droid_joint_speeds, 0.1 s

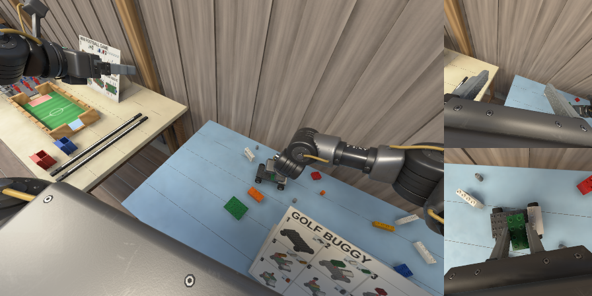R joints 78 5 -105 87 -63 -36 -21, 563 -16 87, 43 8 -90, 16 -99 -1, 30. L joints 51 113 -31 142 -44 -13 -48, 425 475 491, 88 -3 -48, -3 -100 2, 110. Torso joints 766. Base. Camera 120 32 716, 58 25 -78, 40 -92 0

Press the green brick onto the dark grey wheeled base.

[-0.07, -0.20, 0.00, -0.35, 0.07, -0.03, 0.02, 1.00, 0.00, 0.00, 0.00, 0.00, 0.00, 0.00, 0.00, 0.00, 0.000, 0.000, 0.000, 0.00]
